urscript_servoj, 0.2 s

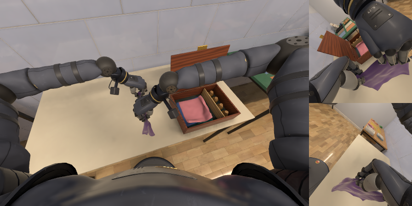R joints 95 25 -109 120 95 -37 -15, 334 45 242, 0 -1 -100, -24 97 -1, 0, tips 15 40 125, 22 52 126, 3 50 125, -13 47 122, -27 49 109. L joints 81 47 -92 112 89 -49 -14, 462 76 242, 0 1 -100, -24 97 1, 0, tips 13 -38 124, 20 -51 126, 3 -52 126, -13 -47 122, -27 -49 109. Torso joints 809. Base. Head 0 57. Camera 120 1 707, 54 0 -84, 0 -100 0
servoj([1.6618, 0.4386, -1.9067, 2.0888, 1.6573, -0.6491, -0.2597]) # right
rq_move(255) # right
set_thumb([0.015, 0.040, 0.125]) # right
set_index([0.022, 0.052, 0.126]) # right
set_middle([0.003, 0.050, 0.125]) # right
set_ring([-0.013, 0.047, 0.122]) # right
set_little([-0.027, 0.049, 0.109]) # right
servoj([1.4073, 0.8188, -1.5973, 1.9566, 1.5589, -0.8534, -0.2449]) # left
rq_move(255) # left
set_thumb([0.013, -0.038, 0.124]) # left
set_index([0.020, -0.051, 0.126]) # left
set_middle([0.003, -0.052, 0.126]) # left
set_ring([-0.013, -0.047, 0.122]) # left
set_little([-0.027, -0.049, 0.109]) # left
set_torso([0.809])
set_base([0.000, 0.000, 0.0000])
set_head([-0.0008, 0.9992])

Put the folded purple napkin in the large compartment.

servoj([1.6625, 0.4387, -1.9071, 2.0908, 1.6548, -0.6485, -0.2560]) # right
set_thumb([0.018, 0.070, 0.111]) # right
set_index([0.019, 0.034, 0.118]) # right
set_middle([0.004, 0.042, 0.121]) # right
servoj([1.4090, 0.8174, -1.5966, 1.9572, 1.5584, -0.8546, -0.2429]) # left
set_thumb([0.019, -0.067, 0.111]) # left
set_index([0.019, -0.033, 0.118]) # left
set_middle([0.005, -0.044, 0.121]) # left
set_base([0.000, 0.000, -0.1188])
